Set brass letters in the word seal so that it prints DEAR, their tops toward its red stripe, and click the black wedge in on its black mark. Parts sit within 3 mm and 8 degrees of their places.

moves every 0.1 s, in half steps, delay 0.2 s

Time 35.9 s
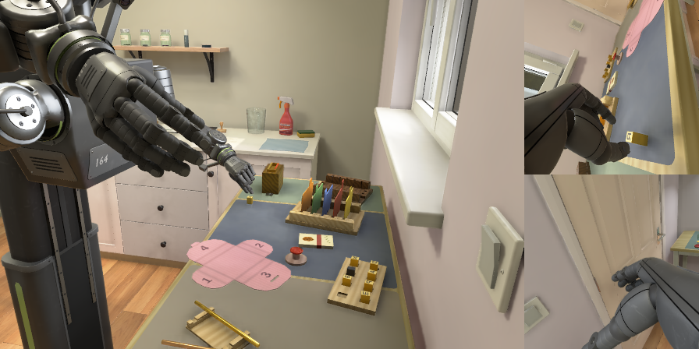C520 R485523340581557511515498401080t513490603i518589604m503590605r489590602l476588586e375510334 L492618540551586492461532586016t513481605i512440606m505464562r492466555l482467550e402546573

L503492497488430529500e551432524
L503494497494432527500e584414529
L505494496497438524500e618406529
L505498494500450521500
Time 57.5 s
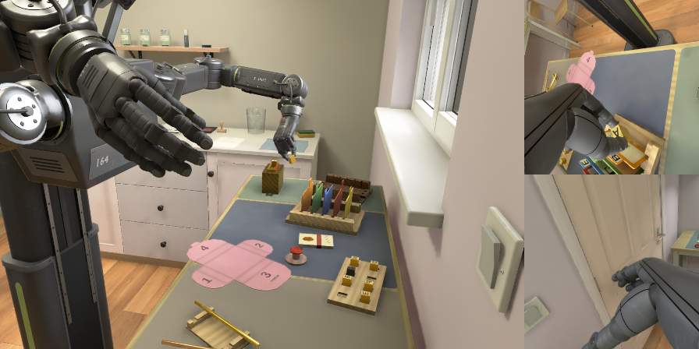C520 R485523340581557511515498401080t513490603i518589604m503590605r489590602l476588586e375510334 L523588538536593502571471565006t513475605i513450605m506463555r491465549l482467545e458529576

L483500553517530507500t501492497i501507498m500499499r500499499l500499499e510436486
L481502556519532509500e512438484
L478506573522542512500e516434478
L474510594527556515500e524426470
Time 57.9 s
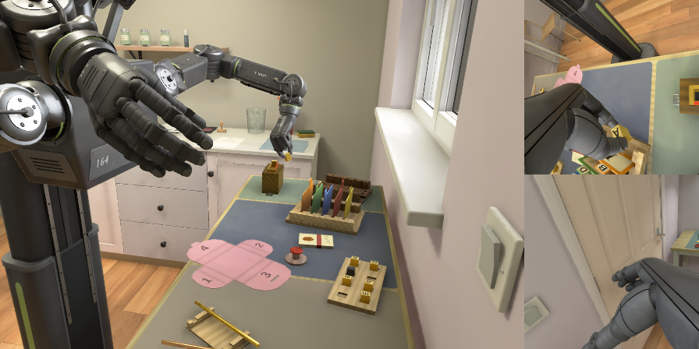C520 R485523340581557511515498401080t513490603i518589604m503590605r489590602l476588586e375510335 L521588546534594505580469552006t513475605i513449606m506463555r491465548l482467544e459519574

L471518611527568515500e526422463
L469524616525574513500e528428460
L470532607515574508500e522442464
L471536590504570505500e517458472
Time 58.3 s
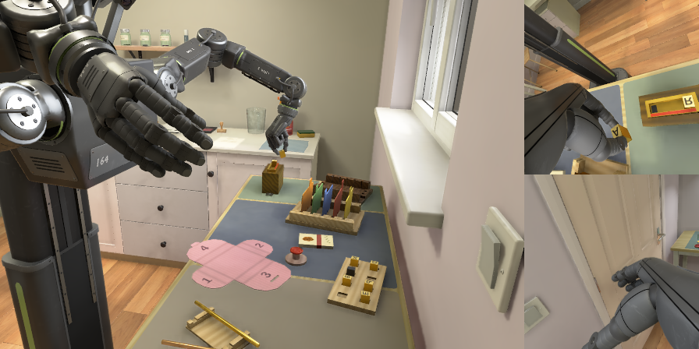C520 R485523340581557511515498401080t513490603i518589604m503590605r489590602l476588586e375510334 L517590561529595508593470520006t513474604i513449606m506462554r491465548l482466544e463507569

L478536565494556500500e511476482
L486530542489540497500e503492495
L492520521490522495500e498498501
hold
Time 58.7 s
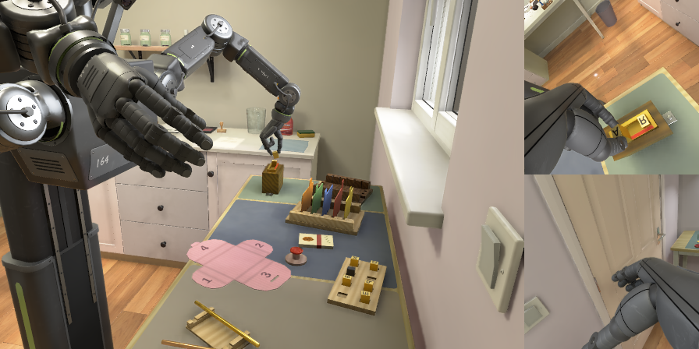C520 R485523340581557511515498401080t513490603i518589604m503590605r489590602l476588586e375510335 L513596573528596501595473488006t513474604i513449606m506462554r491465548l482466544e465503566

L497502503498504499500
hold
hold
hold
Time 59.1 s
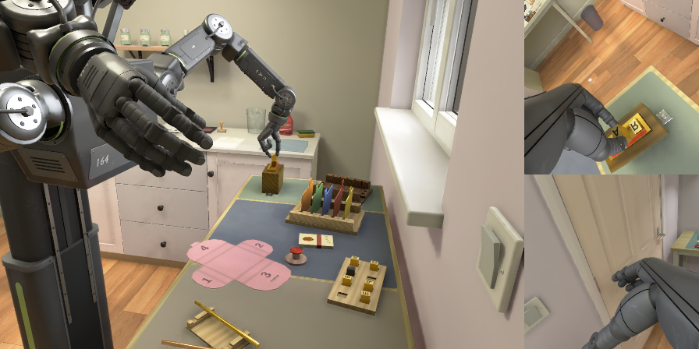C520 R485523340581557511515498401080t513490603i518589604m503590605r489590602l476588586e375510335 L512598576529595493593470480006t513474604i513449606m506462554r491465548l482466544e465502566

L498500499501498502500
L496504499503496510500e517508495
L497508497502494512500
L498512499501496510500e526508490
L498514499e520504490
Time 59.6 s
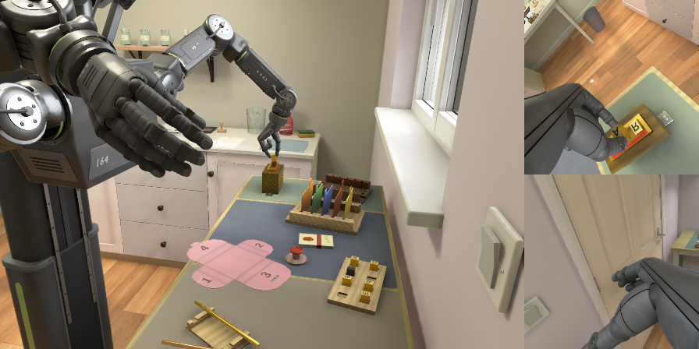C520 R485523340581557511515498401080t513490603i518589604m503590605r489590602l476588586e375510335 L512599576527596494594473480006t513474604i513449606m506462554r491465548l482466544e465503566

L498514499
L496512499
L494510500501500502500
L496510501502500508500
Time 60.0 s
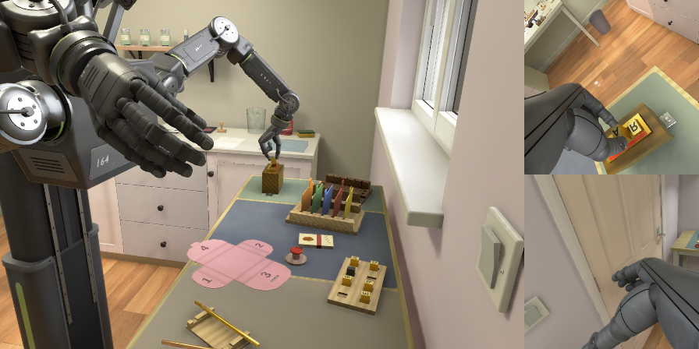C520 R486523340581557511515498401080t513490603i518589604m503590605r489590602l476588586e375510335 L512601575523597495595476482006t513474604i513449606m506462554r491465548l482466544e469504565

L501508502506500519500e537518485
L505508503507500529500e558524472
L509508503506500534500e571526459
L509510503505500530500e567526459
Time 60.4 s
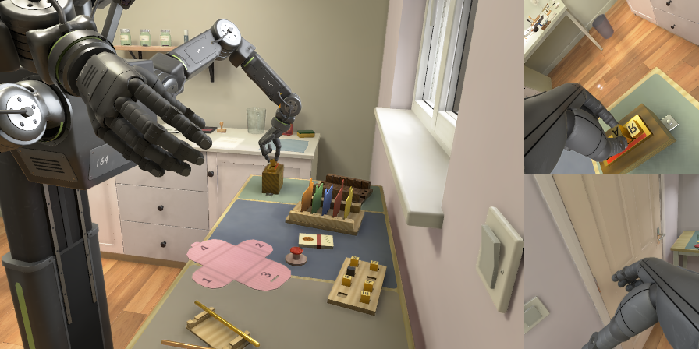C520 R485523340581557511515498401080t513490603i518589604m503590605r489590602l476588586e375510335 L512603576517598497597482481006t513474604i513449606m506462554r491465548l482466544e471506564

L506510505505500522500e552522465
L504508505e534514475
hold
hold
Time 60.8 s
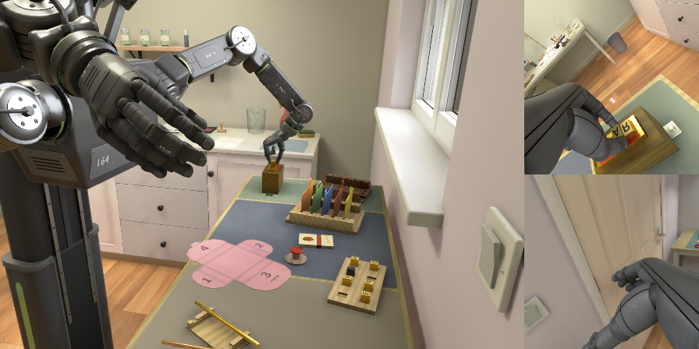C520 R486523340581557511515498401080t513490603i518589604m503590605r489590602l476588586e375510334 L513605577501600499598499481006t513474604i513449606m506462554r491465548l482466544e482510558

hold
hold
Lt500494499i501507498l500499500
Lt500498499i500503499
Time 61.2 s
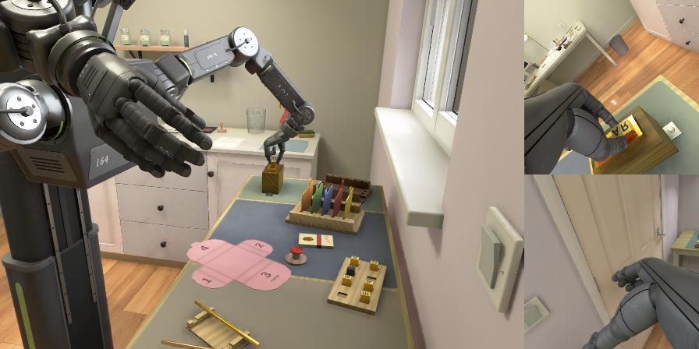C520 R485523340581557511515498401080t513490603i518589604m503590605r489590602l476588586e375510334 L513605577500600500598500481006t513474604i513449606m506462554r491465548l482466544e484511557

Lt500501500i500499500l500501500
Lt500501500l500501500
Lt500502500i500498500
Li500498500
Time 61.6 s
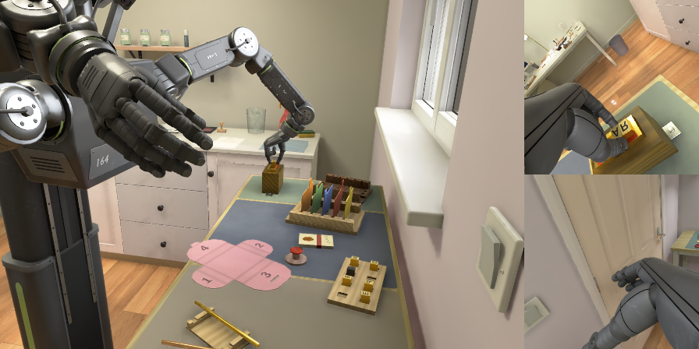C520 R485523340581557511515498401080t513490603i518589604m503590605r489590602l476588586e375510334 L513605577500600500598500481008t513476604i513448606m506462554r491465548l482466544e484511557

Lt500505500i499494500m500500501r500500501l501500501
Lt500504500i500494500m500500502r500501504l501501502
Lt500502500m500502504l501501504
Lm500502504r500500503
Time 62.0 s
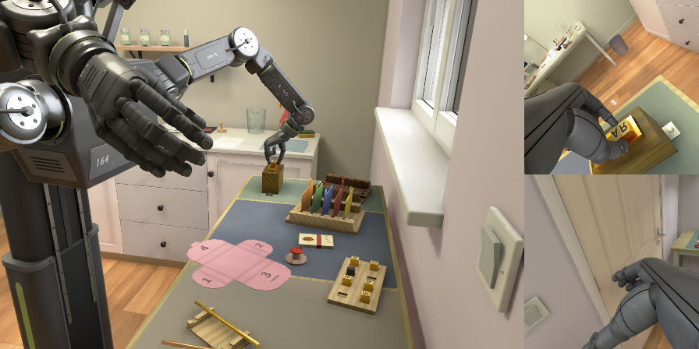C520 R486523340581557511515498401080t513490603i518589604m503590605r489590602l476588586e375510334 L513605577500600500598500481015t513480604i512443606m506462555r492465549l482467545e484511557

L498496499m499500505r500500503
L498480499m499499504r500500502l500500502e500486494
L498460499502498499500r500500502e497470489
L498448488507486489500e486450488
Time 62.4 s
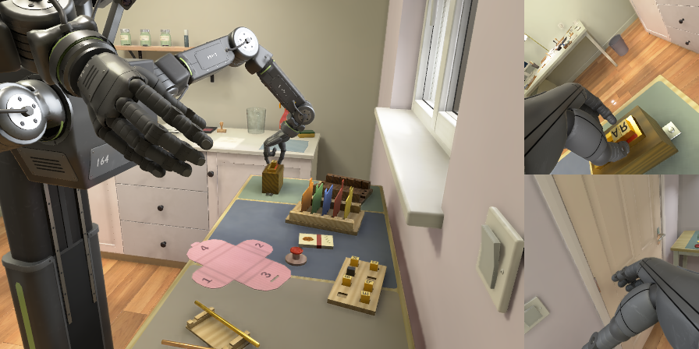C520 R486523340581557511515498401080t513490603i518589604m503590605r489590602l476588586e375510334 L513605577500600500598500481015t513480604i513441606m505464560r492465553l482468548e484511557

L499444471516470476500r500501501l500500501
L506450444518452469500
L515456418513438467500r500501501
L523464397503428470500
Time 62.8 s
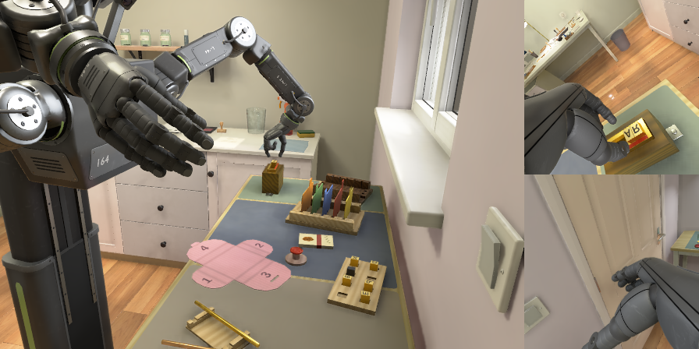C520 R486523340581557511515498401080t513490603i518589604m503590605r489590602l476588586e375510335 L514596573510599507599491494016t513480604i513440606m505463562r492466555l482468550e481501554

L528470385494424473500
L530476380485424477500
L532482379480424481500
L529484382474424483500
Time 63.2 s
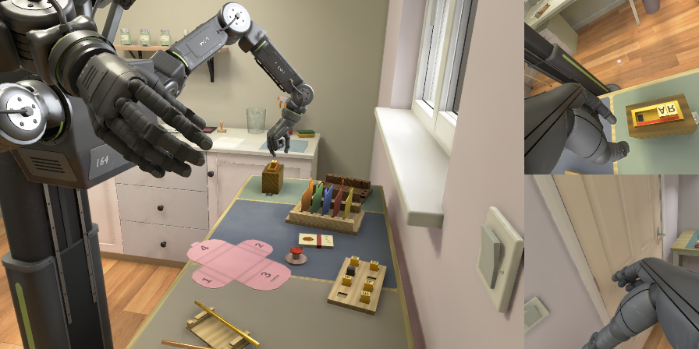C520 R485523339581557511515498401080t513490603i518589604m503590605r489590602l476588586e375510335 L518592559521597514593476528016t513480604i513440606m505463562r492466556l482468550e478495552

L526486387470424484500
L522490393464426486500
L517492399460428487500e473508529
L511494405456430486500e465514538
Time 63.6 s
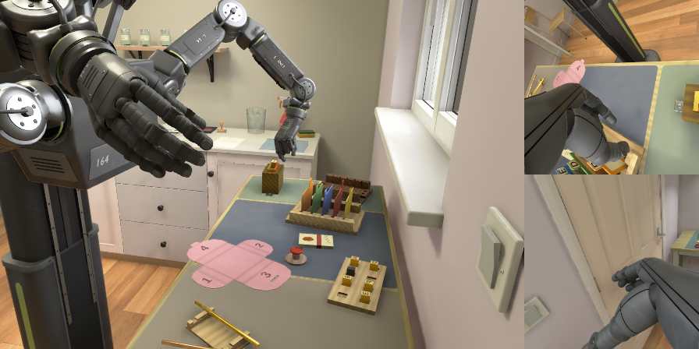C520 R486523340581557511515498401080t513490603i518589604m503590605r489590602l476588586e375510335 L524589538525596510567475570016t513480604i513440606m505463562r492466556l482468550e475493553

L504496411454430485500
L498500413451432484500
L495502414450434482500
L492506411450436480500
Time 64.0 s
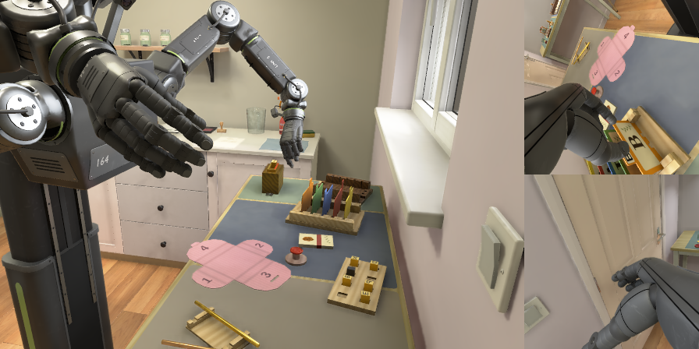C520 R486523340581557511516498401080t513490603i518589604m503590605r489590602l476588586e375510335 L526589523532595498533491594016t513480604i513440606m505463562r492466556l482468550e469495560

L488508407450438480500
L490510405454446480500
L493512408460452485500
L497512409467458487500
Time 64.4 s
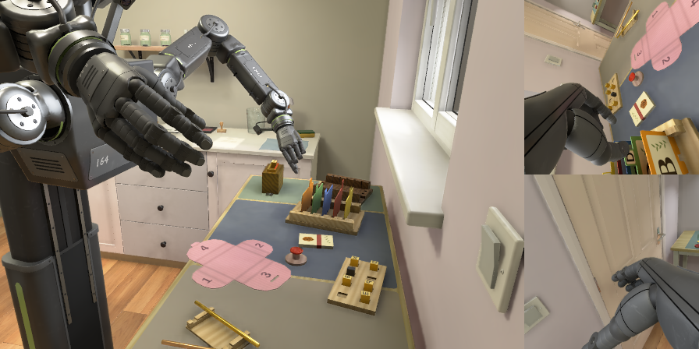C520 R485523340581557511516498401080t513490603i518589604m503590605r489590602l476588586e375510335 L525590508545588487499515599016t513480604i513440606m505463562r492466556l482468550e460508570

L505516398469460493500
L512518381472460496500
L520518366473462502500
L529518362477464507500e588644446
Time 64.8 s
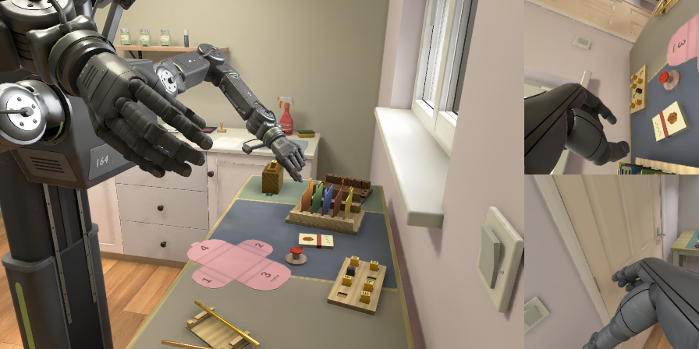C520 R485523340581557511516498401080t513490603i518589604m503590605r489590602l476588586e375510335 L526592495553583483479531593016t513480604i513440606m505463562r492466556l482468550e459523575

L538518363481468512500
L543520366484472517500
L545520367486474521500
L548522368487474525500
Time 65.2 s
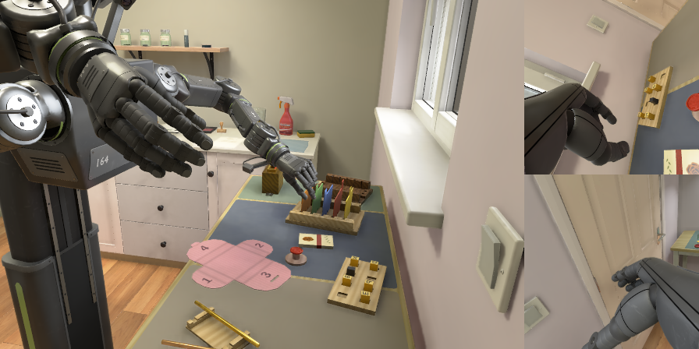C520 R486523339581557511515498401080t513490603i518589604m503590605r489590602l476588586e375510335 L533596471551584483458541581016t513480604i513440606m505463562r492466556l482468550e475552566

L550522370487472527500
L552524369488470531500
L553528371487468533500e563560351
L553530371487466533500e553548346
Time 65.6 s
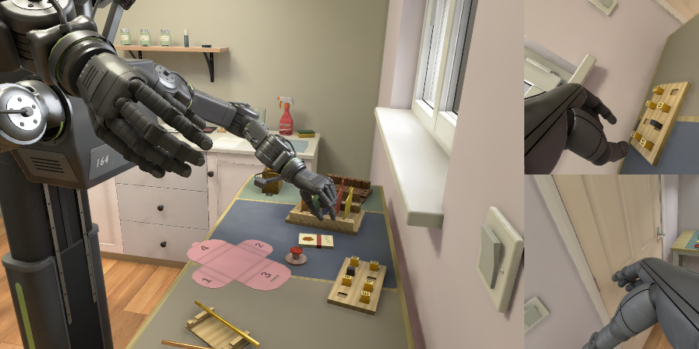C520 R485523339581557511515498401080t513490603i518589604m503590605r489590602l476588586e375510335 L540599452542589484443540572016t513480604i513440606m505463562r492466556l482468550e485564551

L551536374490460535500
L550542376492454536500
L542548391497448537500
L531554409500446535500
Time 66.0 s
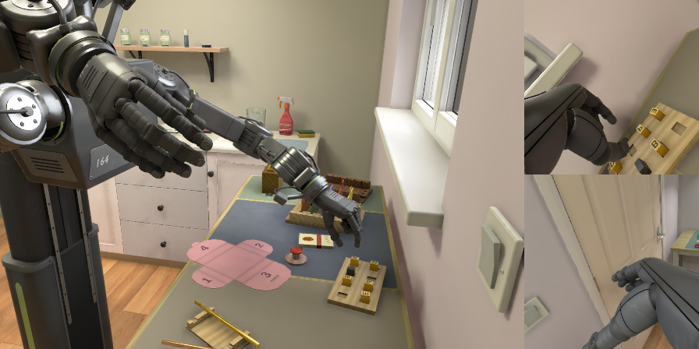C520 R485523339581557511515498401080t513490603i518589604m503590605r489590602l476588586e375510335 L548605431528595485424531557016t513480604i513440606m505463562r492466556l482468550e495573527

L519548438506454532500
L510540465508466525500
L505526488507478517500
L502514499
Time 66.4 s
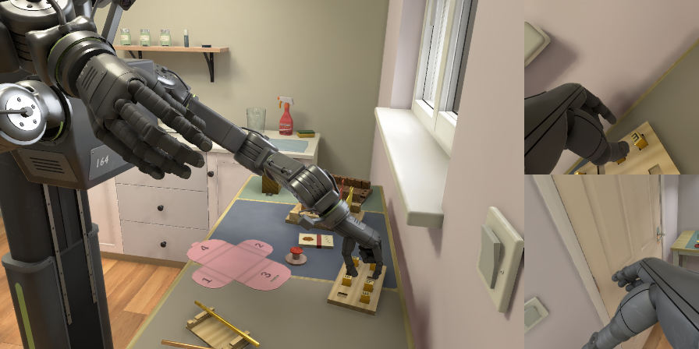C520 R485523339581557511515498401080t513490603i518589604m503590605r489590602l476588586e375510334 L553613416511599492406513532016t513480604i513440606m505463562r492466556l482468550e498576498

hold
hold
hold
L500512500504500505500
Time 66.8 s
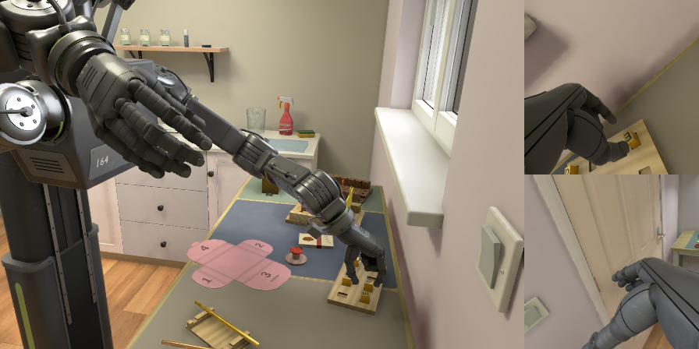C520 R485523339581557511515498401080t513490603i518589604m503590605r489590602l476588586e375510334 L553615416507600494404509528016t513480604i513440606m505463562r492466556l482468550e497576495

L501522498507500508500
L501530498508500512500
L501530498509498510500
L500524500
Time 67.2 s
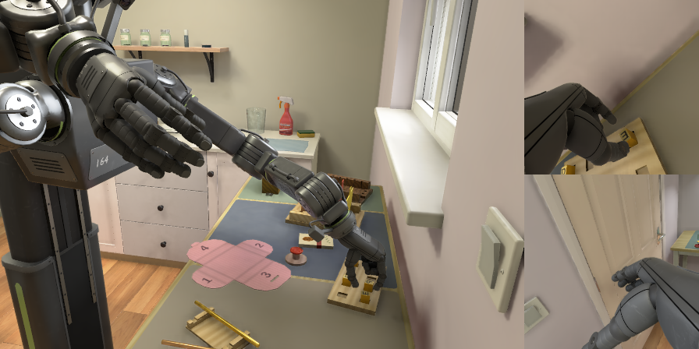C520 R485523339581557511515498401080t513490603i518589604m503590605r489590602l476588586e375511334 L553617415504600497404505528016t513480604i513440606m505463562r492466556l482468550e497576494

L499518502503500503500
hold
hold
hold
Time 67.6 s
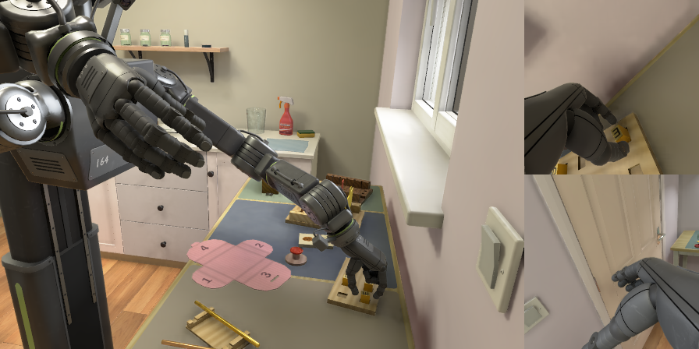C520 R485523339581557511515498401080t513490603i518589604m503590605r489590602l476588586e375510334 L554621415500600500404500528016t513480604i513440606m505463562r492466556l482468550e497575490

hold
Lt500498500i500504499
Lt500496500i500506499
hold
Lt500497500i500504500
Lt500497500i500503500
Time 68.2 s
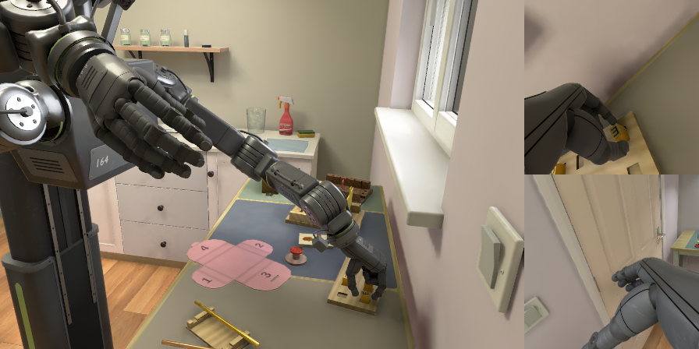C520 R485523339581557511515498401080t513490603i518589604m503590605r489590602l476588586e375510334 L554622415500600500404500528012t513478604i513444605m505463562r492466556l482468550e497576490

Lt500497500i500503500
Lt500497500i500504500
Lt500501500i499500500
Lt500497499i500504499r500500499
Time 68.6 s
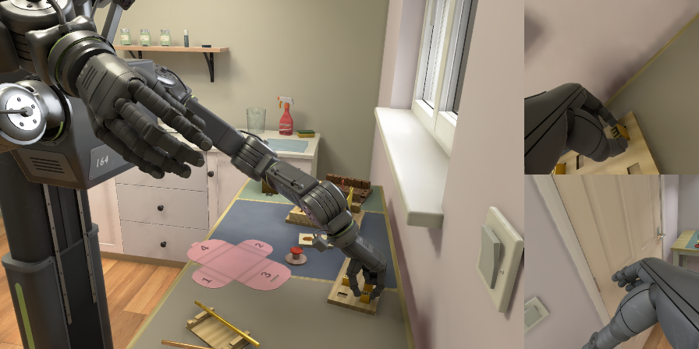C520 R485523339581557511515498401080t513490603i518589604m503590605r489590602l476588586e375510334 L554622415500600500404500528007t513475604i513447605m505463562r492466556l482468550e497576490

Lt500493498i501507497m500500497r500500497l501499498
L499496502i501507498
L499478502l501500498
L499458502499500498500m500500497r500500498l500500498
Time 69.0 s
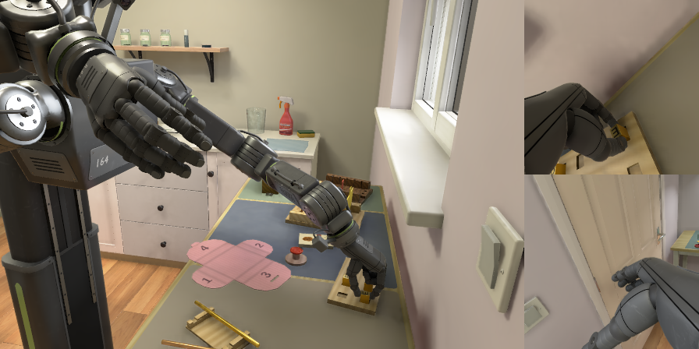C520 R485523339581557511515498401080t513490603i518589604m503590605r489590602l476588586e375510334 L554622415500600500404500528006t513474604i513449605m505463560r492466554l482467549e497576490

L496446507493500490500r500500498l500500498e512490526
L493442517485500477500m500500497r500500498l500500498
L486436542478498469500
L477430570477498465500t501493498m500500498r500499498l500499498
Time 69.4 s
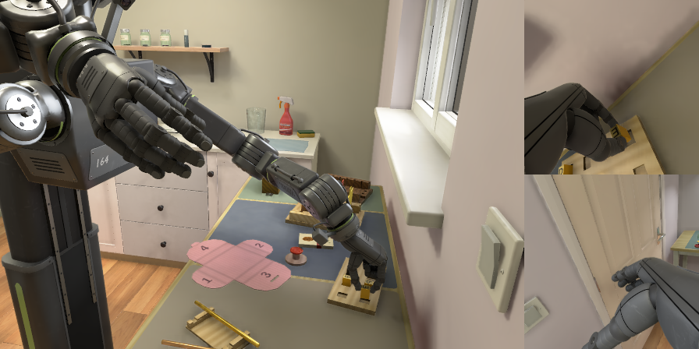C520 R485523339581557511515498401080t513490603i518589604m503590605r489590602l476588586e375511334 L554616415503600498404504528006t513474604i513449605m505463557r492467551l482467546e498575494

L469430597480498468500
L466436615486498473500
L463444626492498480500e479492638
L463452633497498484500m500500499r500499499e474480635
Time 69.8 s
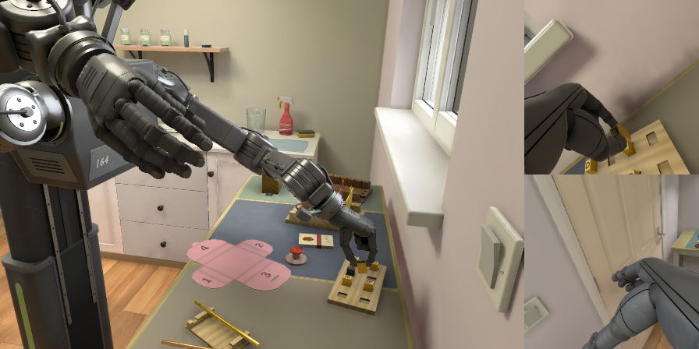C520 R485523339581557512516498401080t513490603i518589604m503590605r489590602l476588586e375511335 L551606423520597488406522526006t513474604i513448605m505463555r492466549l482466544e497577507

L464458634501498489500e470470635
L462464637504498493500e462462631
L462468637505498494500e457454628
L463472639507496496500e451442626
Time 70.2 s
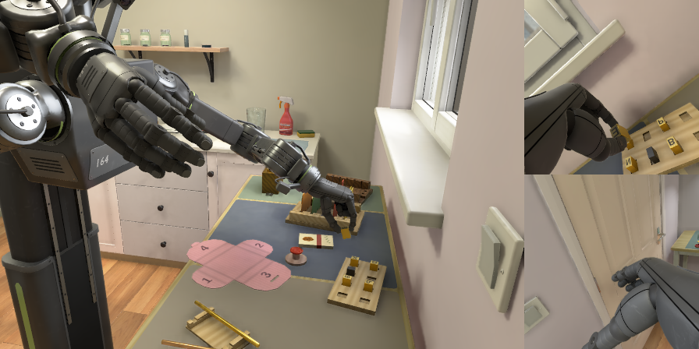C520 R485523339581557512516498401080t513490603i518589604m503590605r489590602l476588586e375511334 L546598443530594485409533524005t513474604i513448605m505463554r492465549l482466544e493575529

L463476639509496495500
L463476639510496497500
L462480637512496498500
L462480637513496500500
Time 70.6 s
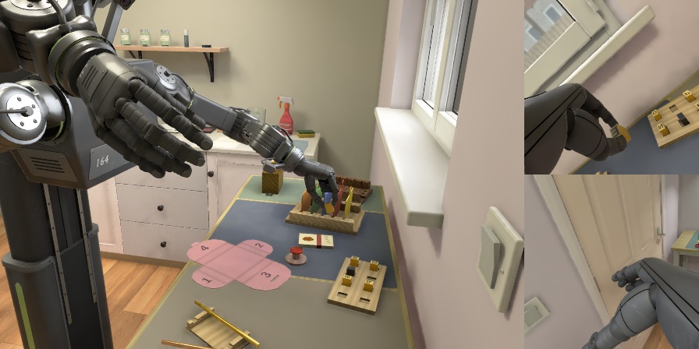C520 R485523339581557512516498401080t513490603i518589604m503590605r489590602l476588586e375511334 L540593465533594488409535523005t513474604i513448605m505463554r492465548l482466544e485567550

L462484637513496500500
L463486639513496500500
L463488639513496502500
L463488639514496504500
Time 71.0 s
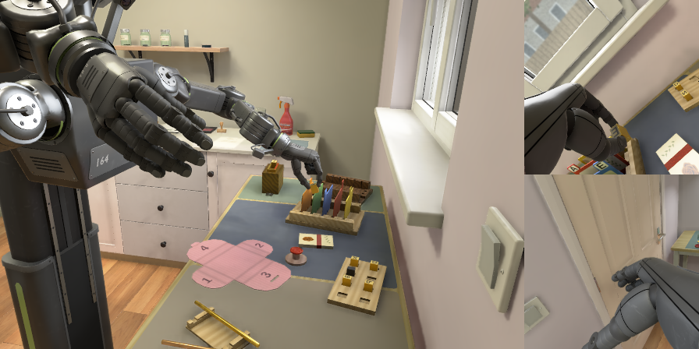C520 R485523340581557511516498401080t513490603i518589604m503590605r489590602l476588586e375510334 L533590490535594495409535523005t513474604i513448605m505463554r492465548l482466544e469544571

L462490637514496504500e407350524
L462492637514496504500e407366510
L462494637512496505500
L463496639512496507500
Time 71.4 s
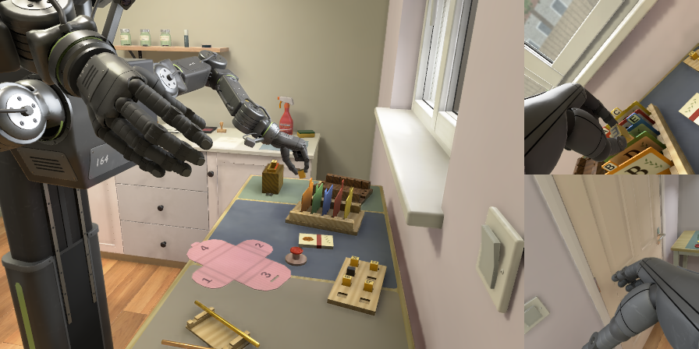C520 R485523340581557511516498401080t513490603i518589604m503590605r489590602l476588586e375510334 L528589510534594502408532524005t513474604i513448605m505463554r492465548l482466544e458525576

L463500639511496507500
L463502639508496506500
L461506639506496506500
L461510639
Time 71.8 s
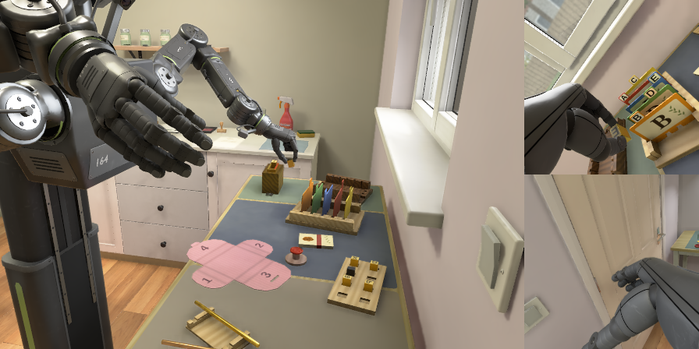C520 R485523339581557511516498401080t513490603i518589604m503590605r489590602l476588586e375510334 L522588535531595509407528524005t513474604i513448605m505463554r492465548l482466544e440506575

L463516639498498507500
L464524634491498505500
L468534621484500503500
L471542597477502499500
